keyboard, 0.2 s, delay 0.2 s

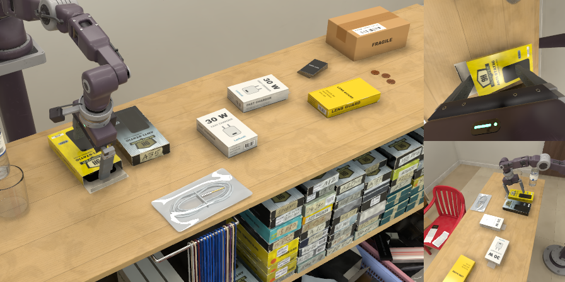R -280 829 1053, -22 93 30, -55 -38 75, 110. Camera 867, -1 60 80, 100 1 0

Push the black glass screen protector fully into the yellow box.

> d1 r1 s1
